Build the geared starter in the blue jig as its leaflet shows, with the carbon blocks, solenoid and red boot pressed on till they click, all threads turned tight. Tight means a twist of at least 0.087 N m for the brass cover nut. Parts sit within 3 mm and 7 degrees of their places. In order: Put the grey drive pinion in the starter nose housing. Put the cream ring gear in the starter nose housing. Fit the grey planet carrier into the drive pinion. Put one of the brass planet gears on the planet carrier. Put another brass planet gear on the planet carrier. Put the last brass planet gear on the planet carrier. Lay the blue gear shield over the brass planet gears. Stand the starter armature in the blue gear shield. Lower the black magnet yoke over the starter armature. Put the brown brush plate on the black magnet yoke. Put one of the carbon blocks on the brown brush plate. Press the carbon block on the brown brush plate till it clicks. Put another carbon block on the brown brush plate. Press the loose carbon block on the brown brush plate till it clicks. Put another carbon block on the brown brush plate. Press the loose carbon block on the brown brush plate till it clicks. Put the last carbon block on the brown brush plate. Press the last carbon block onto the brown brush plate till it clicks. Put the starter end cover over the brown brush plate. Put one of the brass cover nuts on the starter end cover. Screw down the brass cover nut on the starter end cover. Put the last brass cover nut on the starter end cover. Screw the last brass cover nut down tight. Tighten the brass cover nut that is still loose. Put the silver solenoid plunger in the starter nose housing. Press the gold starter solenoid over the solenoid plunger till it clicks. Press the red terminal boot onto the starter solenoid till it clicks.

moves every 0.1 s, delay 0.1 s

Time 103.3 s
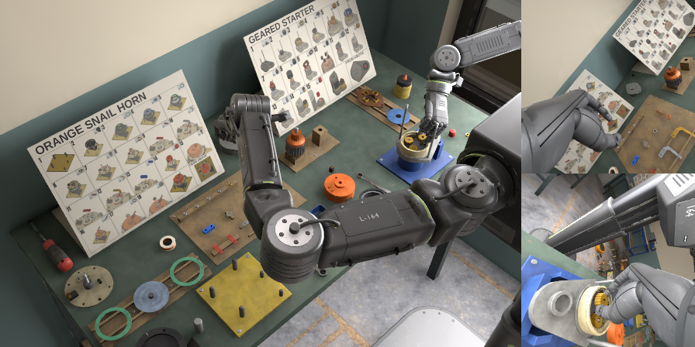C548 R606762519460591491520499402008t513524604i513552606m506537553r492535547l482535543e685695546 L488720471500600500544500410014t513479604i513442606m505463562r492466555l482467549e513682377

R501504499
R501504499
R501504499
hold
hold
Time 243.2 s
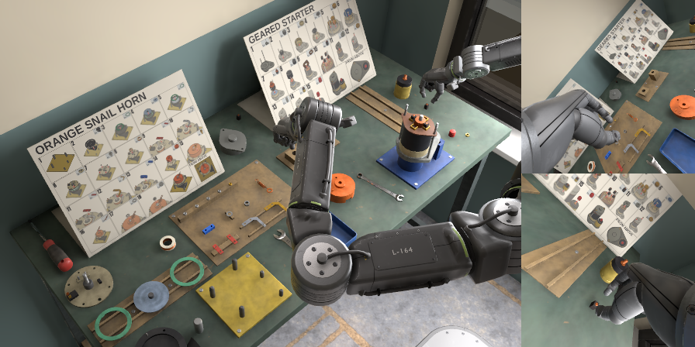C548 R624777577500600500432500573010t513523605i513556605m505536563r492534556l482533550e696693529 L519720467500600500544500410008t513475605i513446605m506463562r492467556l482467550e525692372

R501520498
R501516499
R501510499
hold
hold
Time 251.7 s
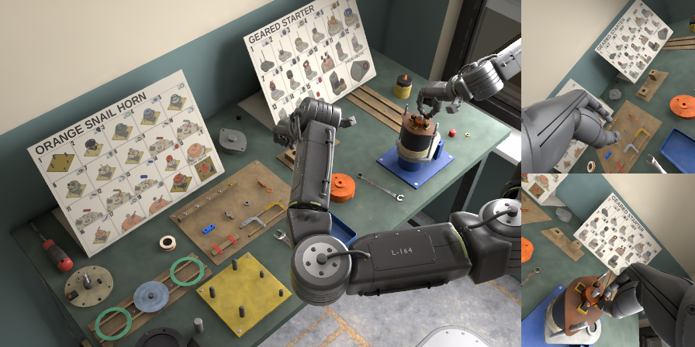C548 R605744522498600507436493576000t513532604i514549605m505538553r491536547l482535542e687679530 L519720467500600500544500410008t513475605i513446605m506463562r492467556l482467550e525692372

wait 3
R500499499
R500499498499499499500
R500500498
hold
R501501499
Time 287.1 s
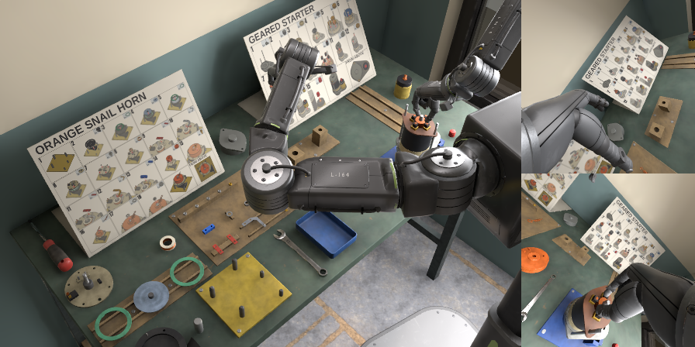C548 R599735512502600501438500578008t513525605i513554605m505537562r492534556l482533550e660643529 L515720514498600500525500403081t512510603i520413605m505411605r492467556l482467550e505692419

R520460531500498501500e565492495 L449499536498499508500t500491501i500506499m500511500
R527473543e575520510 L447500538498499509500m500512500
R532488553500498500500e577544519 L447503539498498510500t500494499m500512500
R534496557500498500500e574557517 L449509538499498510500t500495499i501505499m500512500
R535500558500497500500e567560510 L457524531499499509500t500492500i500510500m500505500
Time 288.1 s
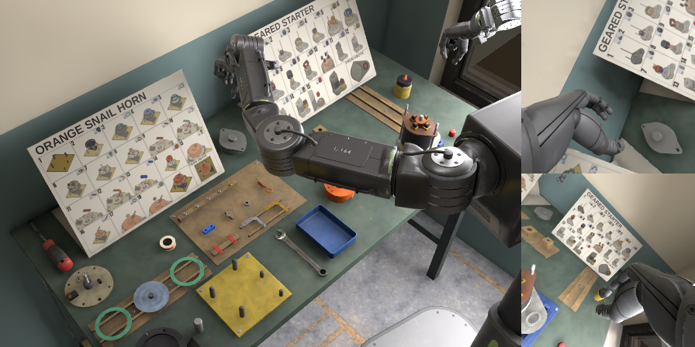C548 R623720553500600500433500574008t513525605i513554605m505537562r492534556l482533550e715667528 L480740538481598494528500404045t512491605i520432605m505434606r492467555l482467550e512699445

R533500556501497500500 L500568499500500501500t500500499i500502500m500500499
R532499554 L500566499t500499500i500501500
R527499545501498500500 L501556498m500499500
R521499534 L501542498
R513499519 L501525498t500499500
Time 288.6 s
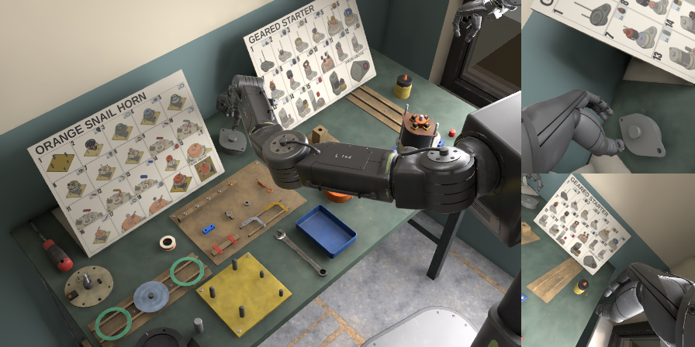C548 R636721576500600499430500572008t513525605i513554605m505537562r492534556l482533550e720672526 L480768538480598494528499404041t512488605i520435606m505434605r492467555l482467550e517711448

R506498508
hold
hold
hold
hold
hold
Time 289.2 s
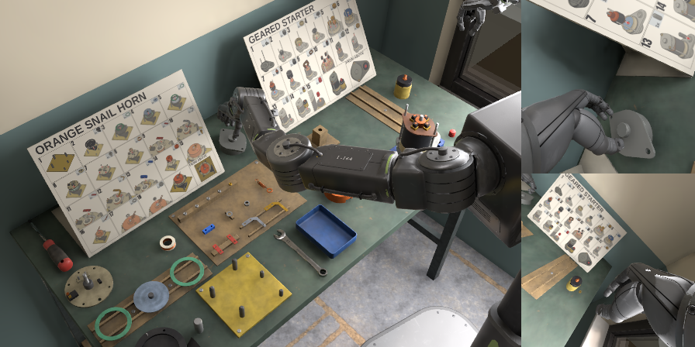C548 R638720580500600500430500571008t513525605i513554605m505537562r492534556l482533550e720673526 L480772538480598494528500404040t513487605i520435606m505434605r492467555l482467550e517712449

R499499499
R498499498
hold
hold
L501499499
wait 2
L500507498
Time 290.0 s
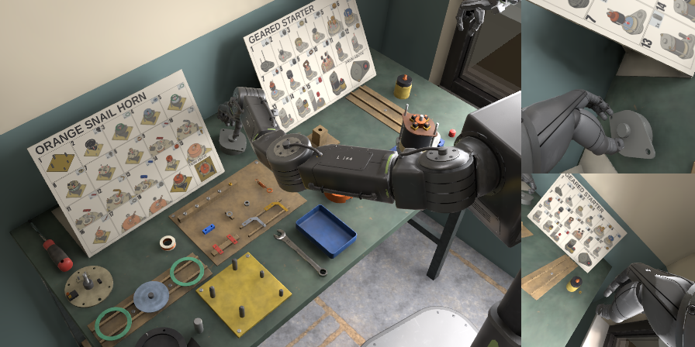C548 R637720579500600500430500571008t513525605i513554605m505537562r492534556l482533550e720672526 L480772538480598494528500404040t513487605i520435606m505434605r492467555l482467550e517712449

L500515498
L500519498
L501516498
L501510498
hold
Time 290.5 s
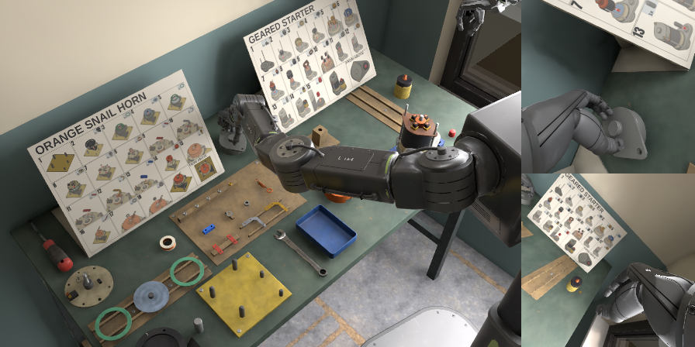C548 R637720579500600500430500571008t513525605i513554605m505537562r492534556l482533550e720672526 L480778538480598494528500404040t513487605i520435605m505434605r492467555l482467550e519715450

hold
Lt500497500i500503500m500502501
Lt500495500i500505500m500504501
Lt500495500m500505500
Lt500495500i501505500m500506500
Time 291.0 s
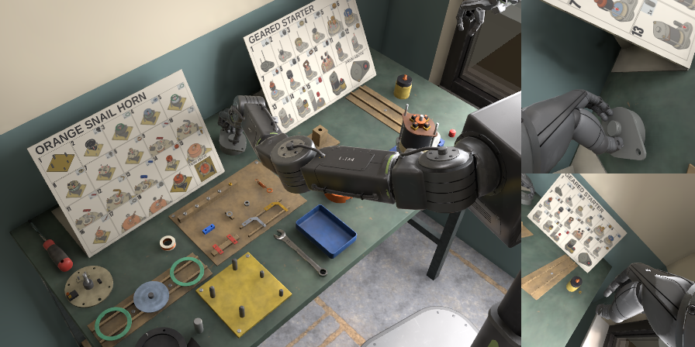C548 R638720579500600500430500571008t513525605i513554605m505537562r492534556l482533550e720672526 L480778538480598495528501404034t513483605i519436606m505438606r492467555l482467550e520715451

Lt500495500i501505500m500506500
Lt500495500i501506500m500505500
Lt500495500i500506500m500506500
Lt500500499i500507500m500506500
Li500507500m500505500
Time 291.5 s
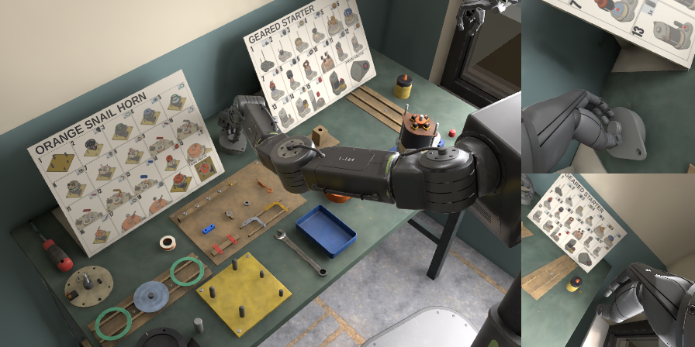C548 R638720579500600500430500571008t513525605i513554605m505537562r492534556l482533550e720672526 L480778538480598495528501404024t513479605i520440606m505446606r492467555l482467550e519715451

Li500508499m500501499
Li500508499m500500499
Lt500501500i500508499
Li500506500
Li500505500
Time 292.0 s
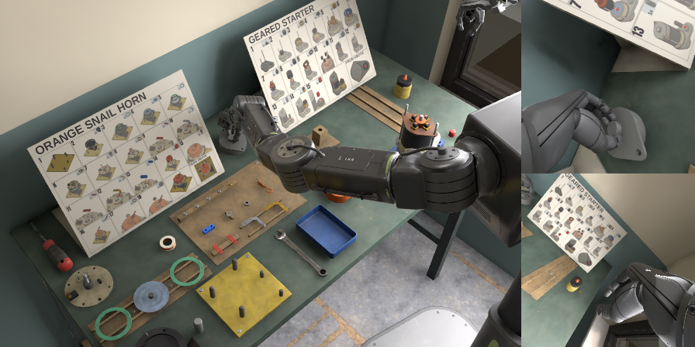C548 R638720579500600500430500571008t513525605i513554605m505537562r492534556l482533550e720672526 L480778538480598495528501404021t513481604i520448606m505446605r492467555l482467550e519715451

Lt500497500i499502499
Lt501490498i499504498m500504498r500499499l500500499
Lt501484496i498507497m500507497r500500497l501500498
Lt501482495i499509497m500508497
Lr500500498l501500498
Li499509497r500500498l500500498
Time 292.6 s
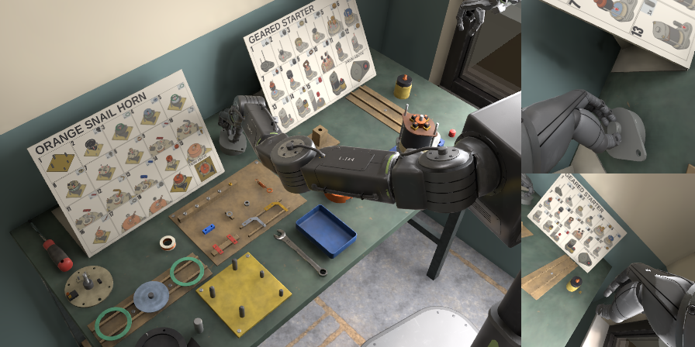C548 R638720579500600500430500571008t513525605i513554605m505537562r492534556l482533550e720672526 L480778538480598495528500404017t513479604i520450605m505448604r492466552l483467548e520715451

Lr500500498
Lr500500498l500500498
hold
Lr500500498l500499498
hold
L500494498
L500482498r499499499l500499498e493489497
Re497496501 L500464499t501486497i498507498
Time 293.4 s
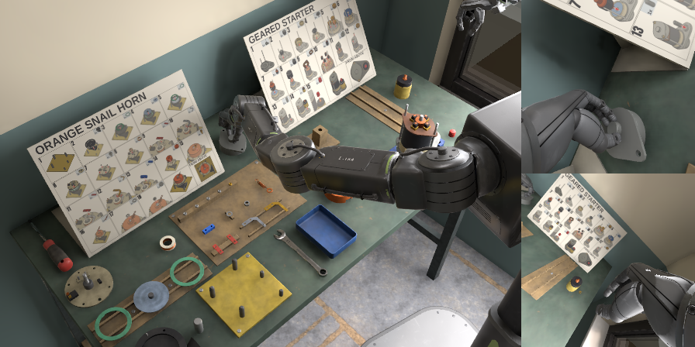C548 R638720580500600500430500571008t513525605i513554605m505537562r492534556l482533550e720672526 L480778538480598494528500404017t513478604i520450605m505448605r492467549l482466544e519715450

L500447499t501489497i498506498m500505498
L501436498t502488497i498507497m499506497r500499499
L501431498t502486496i499509497m499507497
L501430499t503485496r500499499
L501431499t503484496i498511497m500509497r500499499
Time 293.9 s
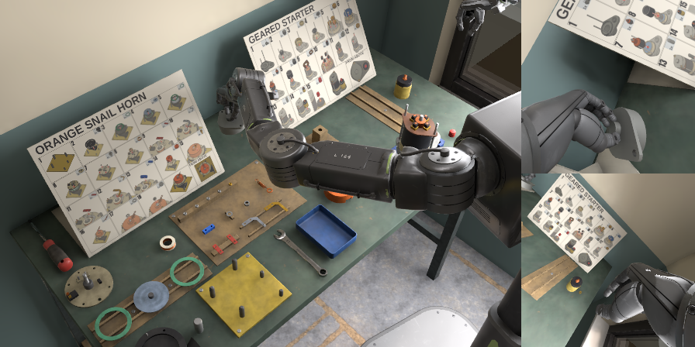C548 R637720579500600500430500571008t513525605i513554605m505537562r492534556l482533550e720672526 L480752538479598494528500404015t512477604i520450605m505449605r492465547l482465543e513703445

L502431498t503483496i498510497
L505431498e496469502
L516437496
L531448493
L547464490500499499500
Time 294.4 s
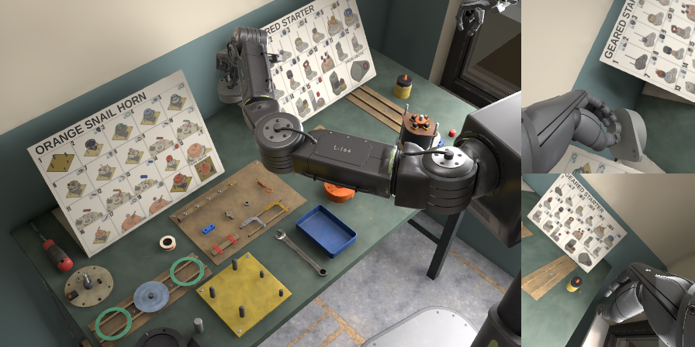C548 R637720579500600500430500571008t513525605i513554605m505537562r492534556l482533550e720672526 L484725537480598494528500404015t512477604i521450606m505449606r492464547l482465543e510692443

L559480489
L564491488501498499500e497494494
Re498498501 L567497488e498486496
L567499488e500478499
L568500488500499499500e502472504
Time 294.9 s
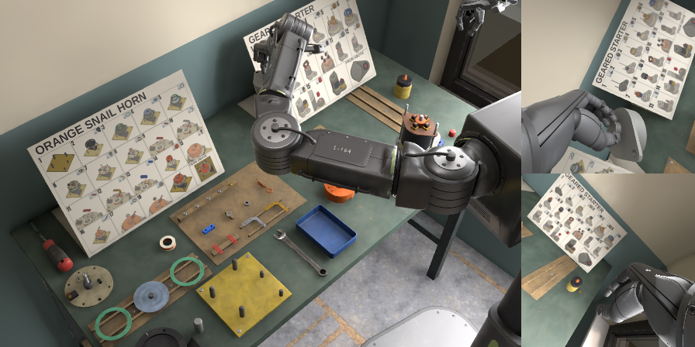C548 R637720579500600500430500571008t513525605i513554605m505537562r492534556l482533550e720671526 L510720533480598495530502405015t512477604i521451606m505449606r492464547l482465543e509687440

L568500487e505468509
L568500487499499499500e509463514
L568499487499499499500m499510495e513461519
L568499487500498499500e518459523
L567499487e524457527
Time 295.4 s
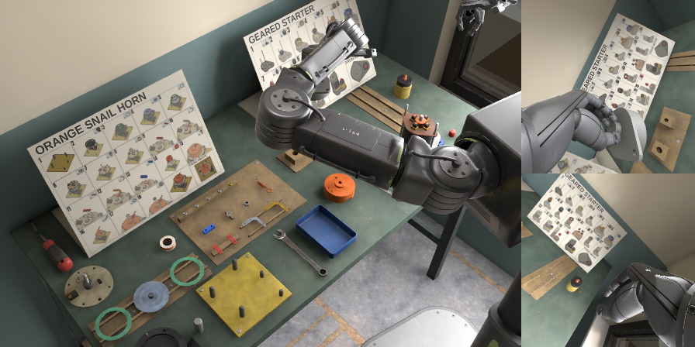C548 R637720579500600500430500571008t513525605i513554605m505537562r492534556l482533550e720671526 L536720529480598495531501405015t512477604i521451606m505449605r492464547l482465543e511675443

L567499487e530454529
L567499487499499499500e538451531
L567499487499498499500e546450532
L566499487e552453531
L566499487500498500500e552464530
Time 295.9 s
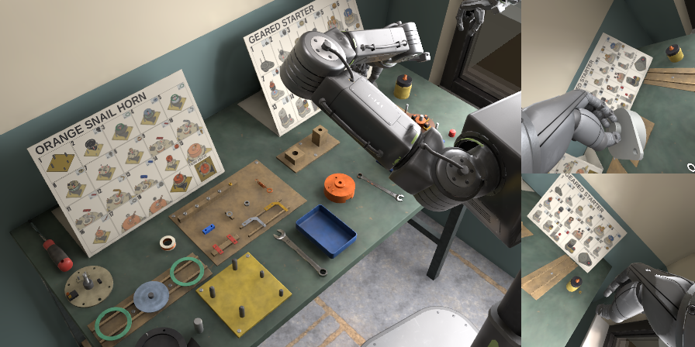C548 R638720580500600500430500571008t513525605i513554605m505537562r492534556l482533550e719671526 L568720524481598495534501406014t512477604i521451605m504449605r492464547l482465543e529651458

L565500487e550478531
L565501487e548489531
L561509487500499499500e545498531
L554522488
L541532491
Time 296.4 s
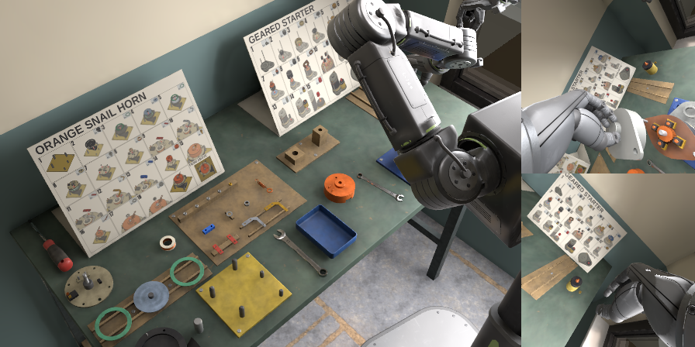C548 R638720580500600500430500571008t513525605i513554605m505537562r492534556l482533550e719671526 L593722520481598495535502406014t512477604i521451605m504449605r492464547l482465543e546645469

L524534494
L510527497
L502516497
hold
R500499498 L500501498
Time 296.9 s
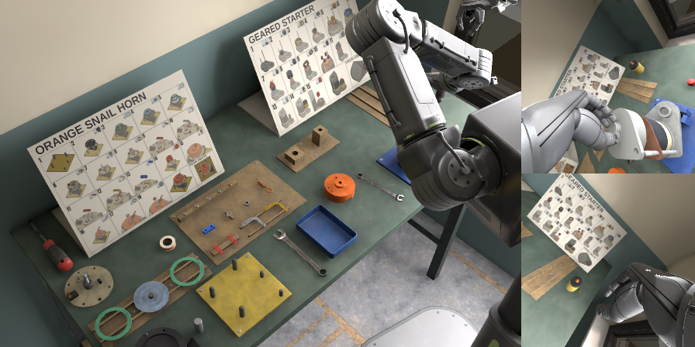C548 R637720580500600500430500571008t513525605i513554605m505537562r492534556l482533550e719671526 L601734519482598494536501407014t512477604i521451605m504449605r492464547l482465543e555652478

hold
hold
L501499498502500504500
L502500498503501509500
L504500497504501513500e532491506
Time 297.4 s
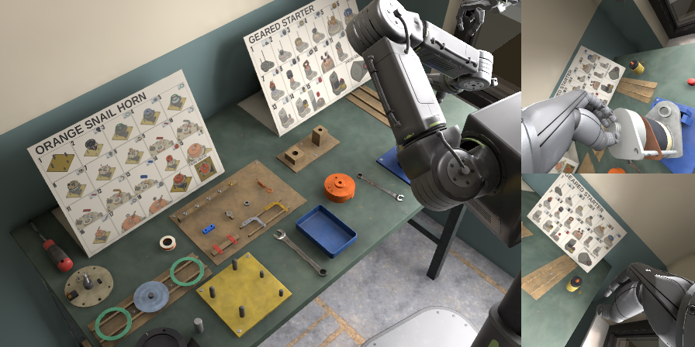C548 R638720580500600500430500571008t513525605i513554605m505537562r492534556l482533550e719671526 L601734519478597496535504407014t513477604i521451605m504449605r492464547l482465543e558652479

L504500497503502514500e538486503
L503500498502501510500e530489501
hold
L500501499
L499502499
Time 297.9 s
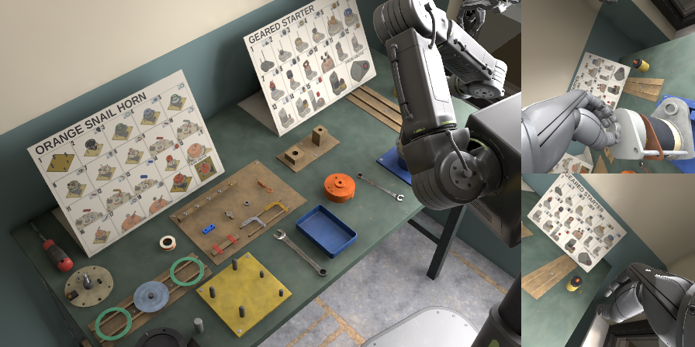C548 R638720580500600500430500571008t513525605i513554605m505537562r492534556l482533550e719671526 L602734518465594499533511406014t513477604i520451605m504449605r492464547l482465543e568648480

L499503498
L500503498
L501502498
hold
Lt501483494m501511494
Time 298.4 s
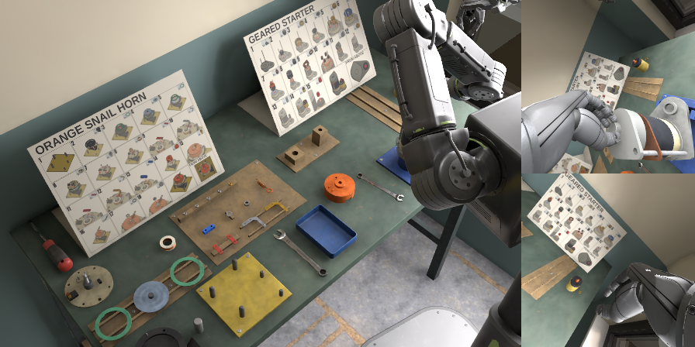C548 R638720580500600500430500571008t513525605i513554605m505537562r492534556l482533550e719671526 L602736519465594499533511406014t513477604i520451605m504449605r492464547l482465543e568649480

hold
hold
hold
L500502497503502502500
L500504497505503503500e513499502
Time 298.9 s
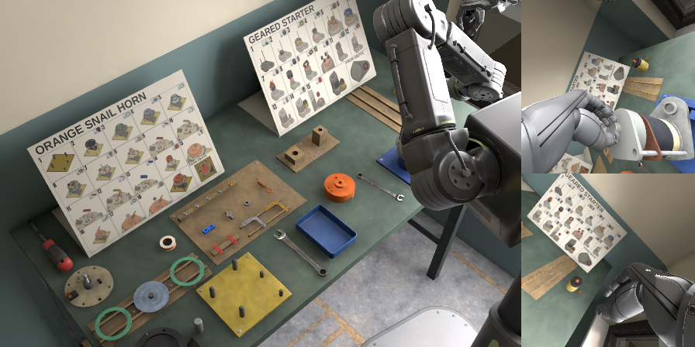C548 R638720580500600500430500571008t513525605i513554605m505537562r492534556l482533550e719671526 L602736518465594500533512406014t512477604i521451605m506448606r492464547l482465543e569649480

L501504497505502503500
L501501498
L500498498t503484495i498508497
L500496499
L500500499
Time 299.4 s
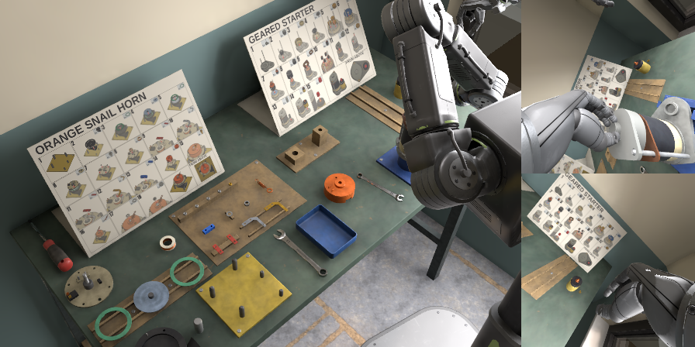C548 R638720580500600500430500571008t513525605i513554605m505537562r492534556l482533550e719671526 L602737518462592504530517406014t512477604i521451605m506448606r492464547l482465543e572648481

L500506499
L500507498
hold
hold
hold
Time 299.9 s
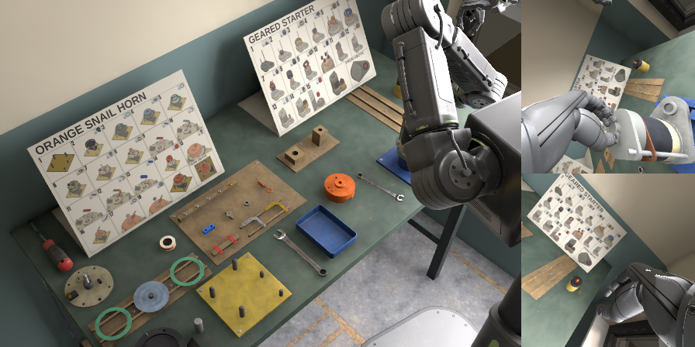C548 R638720580500600500430500571008t513525605i513554605m505537562r492534556l482533550e719671526 L602739518462592504531517406014t512477604i521451605m506448605r492464547l482465543e572650482

hold
hold
L500500498
L499501498
hold
hold
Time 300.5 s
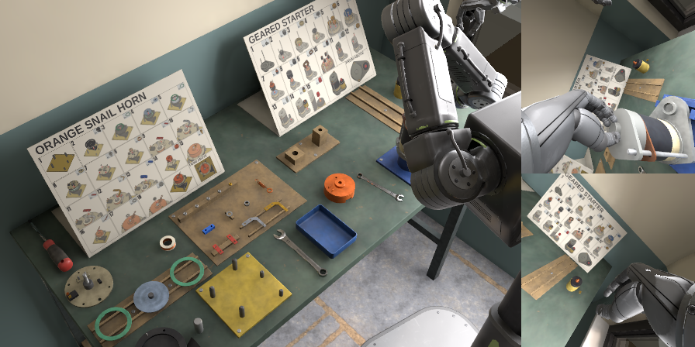C548 R638720580500600500430500571008t513525605i513554605m505537562r492534556l482533550e719671526 L602739518462592504530517406014t513477604i521452605m506448605r492464547l482465543e572650482

Lt502487496i498506498m499509495
Lt501496499i499502499m500503498
Lt500501500i500499500m500499500
Lt500501500i500499500m500498500
Lt500502500i500498500m500498501
Lt500502500i500498500m500497501
Lt500505500i500493499m500493500r500501501l500500501
Lt500508501i500487500m500490500r500502503l501502502
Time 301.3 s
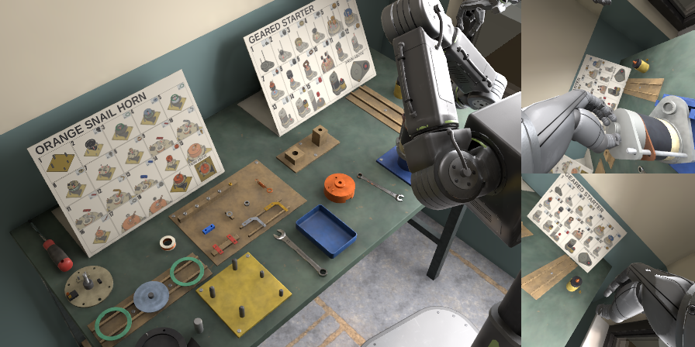C548 R638720580500600500430500571008t513525605i513554605m505537562r492534556l482533550e719671526 L602739518462592504530517406020t512480604i520448606m506446606r492464547l482465543e572650482

Lt500509501i500489500r500501505l500501503
Lt501508500r500501504l501502504
Lt501507500l500501505
Lt502507500r500500502
L500500498i499500500r500500502
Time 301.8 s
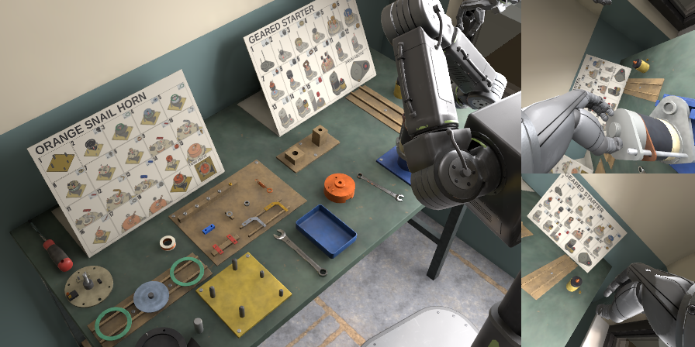C548 R638720580500600500430500571008t513525605i513554605m505537562r492534556l482533550e719671526 L602739518462592504530517406038t511487604i521436605m506436606r492466552l482468548e572650482

hold
Lr500500502l500500501
Lt503503500
Lr500500502
Lr500500501
hold
Rt500499500i500502501 Lt503502501
Rt499492501i499510502
Rt499480501i499523501 Lt504501501
Rt500470499i500530498
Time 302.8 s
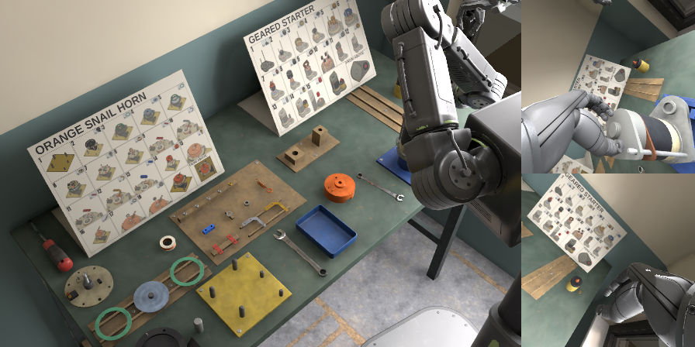C548 R638720580500600500430500571014t512521605i512559607m505536562r492534556l482533550e719671526 L602739518462592504530516406040t512489605i520436605m506436606r492466555l482468550e572650482

Rt501472498i501525497 Lt504501500
Ri501515497
Lt504501500
Rt500497499
Lt504500500
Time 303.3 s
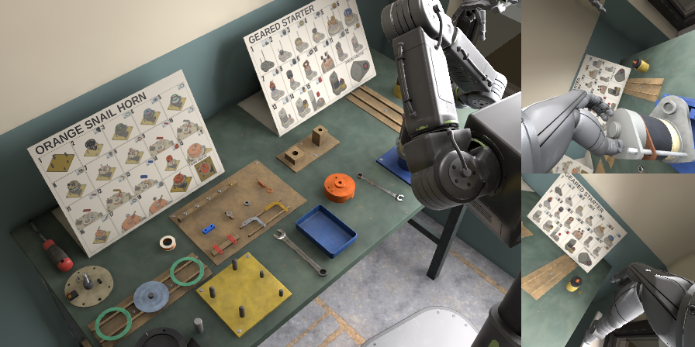C548 R638720580500600500430500571060t513490603i513589604m505536562r492534556l482533550e719671526 L602739518462593504530516406040t512488605i520436605m506436606r492466555l482468550e572650482

R495499503500498500500t500504501i500499500 L500493499
R487499512500496500500t500509503i500495502m500500499r500500499 L500480499e497486491
R475499524500493500500t500506501i500498501m501500500r499500500 L493464498t501499500e486477483
R465499534500490500500t500507498i500494501m500500501 L482451497500501498500t498497500e468472474
R458502540500488500500t500508493i500490495m500500501 L466454496499501496500t497497500e455470466
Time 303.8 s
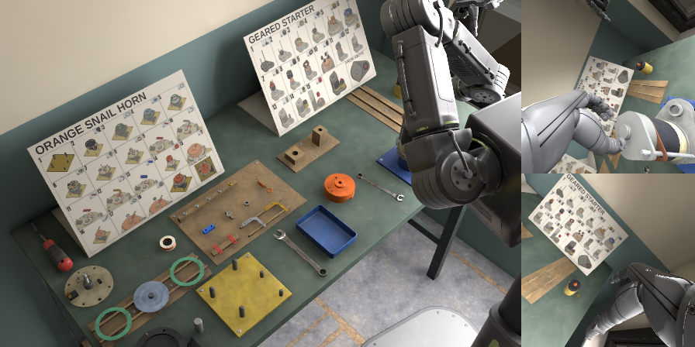C548 R633720585500600499426500568053t513496605i513586605m506536562r492534555l482533550e715669529 L601731518462593504530517406039t516488605i520436605m506436606r492466555l482468550e570646479

R455508542501488500500t500507493i500488491 L448467495499501493500e451469457
R461521537501490500500i500491489r501500500 L436482495499501492500e445478454
R472538528501492501500i500492489 L431492494499502491500e438491453
R484552516t495490497i501490494 L430496493498502491500e433504452
R492561507t494483500i501490496 L430498493498502491500e428518449
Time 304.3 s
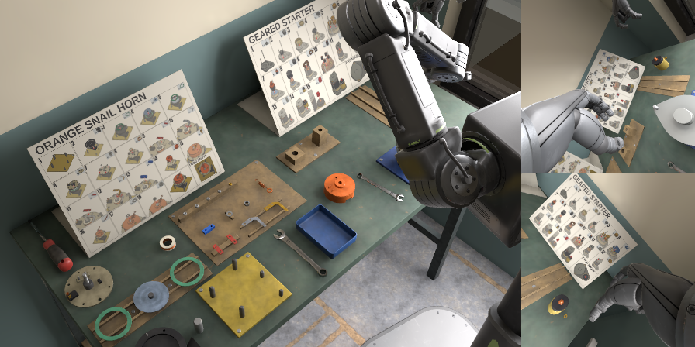C548 R617729601500600499417501556028t518513604i513569594m505536563r492534556l482533550e693672539 L578720517473596504529512405037t513486605i520436605m506436606r492466555l482468550e549635461

R498564501t497481499i501491499 L430499493499502491500e424535445
R499565499 L428500493499502491500e426550442
R500565498t500493499i501495500 L427500493499502491500e436556439
R500566498501500500500t500505501i500500499m500500499 L426500493499501491500e452551440
R500565498t500512502i500498499m500500498r500500498l500500499 L427500493499501491500e465547444
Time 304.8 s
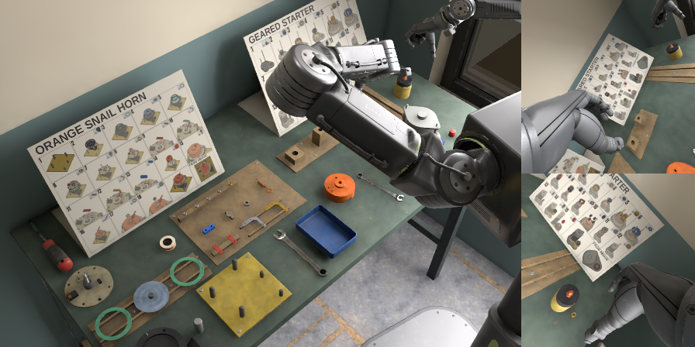C548 R616756602500600499416501555042t513492604i514558592m505536563r492534556l482533550e687684542 L548720514487599502527506404037t513486605i520436605m506436606r492466555l482468550e518650437

R501564498t500505500i500498500m500500499r499500500l501500500 L429500493499502492500e477538452
R501558498t500504496 L436500494499502492500
R502547499t500506489m500500501r500500501l500500501 L447500495499501494500
R501532499t500510486 L464499496499501496500
R501517499t500510488 L481499497
